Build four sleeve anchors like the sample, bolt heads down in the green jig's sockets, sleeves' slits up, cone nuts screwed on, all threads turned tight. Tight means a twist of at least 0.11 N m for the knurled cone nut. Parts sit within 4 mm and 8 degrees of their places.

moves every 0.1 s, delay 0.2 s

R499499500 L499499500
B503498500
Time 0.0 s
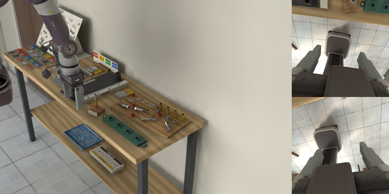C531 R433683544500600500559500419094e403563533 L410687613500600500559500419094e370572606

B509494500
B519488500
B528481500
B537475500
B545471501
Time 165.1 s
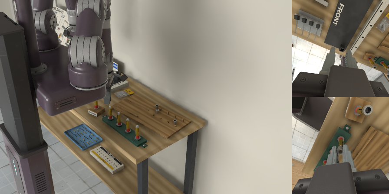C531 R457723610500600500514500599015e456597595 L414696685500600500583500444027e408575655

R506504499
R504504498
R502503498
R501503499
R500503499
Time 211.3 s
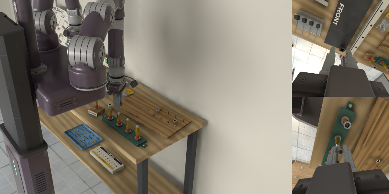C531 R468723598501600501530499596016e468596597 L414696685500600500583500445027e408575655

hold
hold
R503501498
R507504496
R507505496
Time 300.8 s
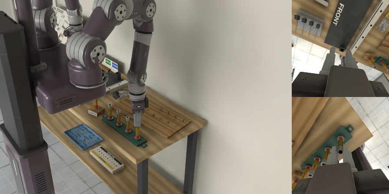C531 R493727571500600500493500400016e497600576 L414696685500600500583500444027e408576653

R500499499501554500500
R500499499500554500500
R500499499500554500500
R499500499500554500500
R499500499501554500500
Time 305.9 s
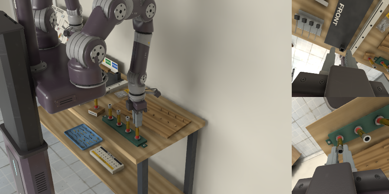C531 R493727571500600501459499591015e497601575 L414696685500600500583500444027e407576653

R499499498500533500500
R500499499500549500500
R500499499500554501500
R500499499500554501500
R500499499500554500500
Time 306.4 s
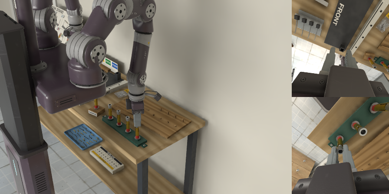C531 R493727571500600501518499598015e497601575 L414696685500600500583500444027e407576653

R499499499500554500500
R499499499500555500500
R500499499500555501500
R500500499500555501500
R500500499500554501500
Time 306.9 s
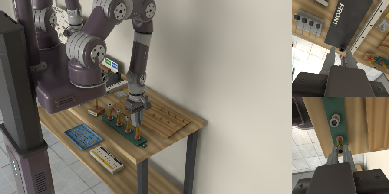C531 R493727571501600501588499548015e497601575 L414696685500600500583500444027e407576653

R499499499500554500500
R499499499500554500500
R499499499500555500500
R500500499501555501500
R500500499501554501500
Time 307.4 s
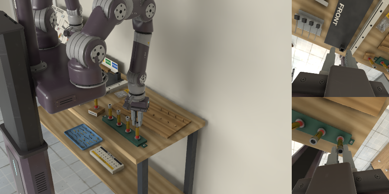C531 R493727571501600500584499445015e496601576 L414696685500600500583500444027e407576653

R500499499501554500500
R500499499500555500500
R500499499500555501500
R500500499500555501500
R499500499500554500500
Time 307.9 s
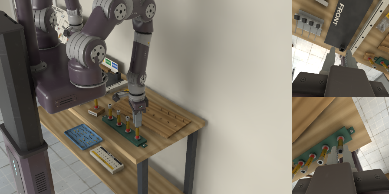C531 R493727571500600500510500400015e497601575 L414696685500600500583500444027e407576653

R499499499500554500500
R500499499500555500500
R500499499500555500500
R500499499500554500500
R500500498500554500500
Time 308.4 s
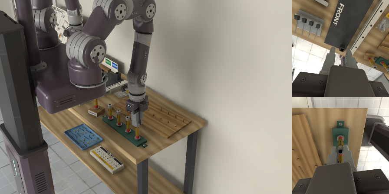C531 R493727571500600500422500437015e497601575 L414696685500600500583500444027e407576653

R500500498500555500500
R499499499500555500500
R499499499500543500500
R500499499500522500500
hold
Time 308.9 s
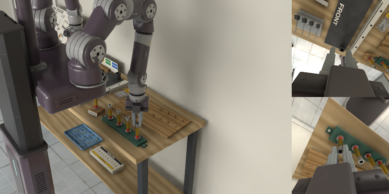C531 R493727571500600500404500529015e497601576 L414696685500600500583500444027e407576653

hold
R500499499500500500510
R500499499500500500509
hold
hold
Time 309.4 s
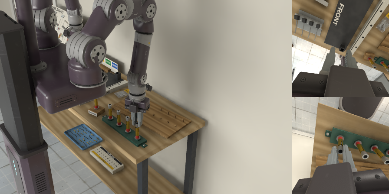C531 R493727571500600500408500539025e497601575 L414696685500600500583500444027e407576653

R499500499501496500500
R499500499501478500500
R500500499500458499500
R500499499500448499500
R500499499500446500500
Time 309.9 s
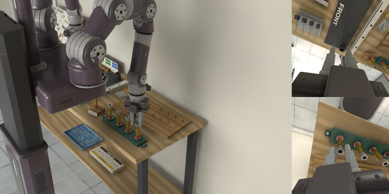C531 R493727571500600501402500519024e497601575 L414696685500600500583500444027e407576653

R500499499500446500500
R500500499500446500500
R499500498500446500500
R499499498500446500500
R500499499501446500500
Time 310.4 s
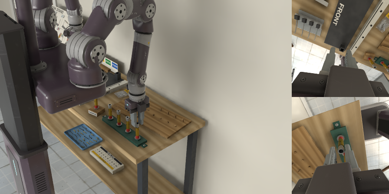C531 R493728571500600500429501429024e497601575 L414696685500600500583500444027e407576653

R500499499500446500500
R500500499500446500500
R500500499500446500500
R500499499500446500500
R500499499500446500500
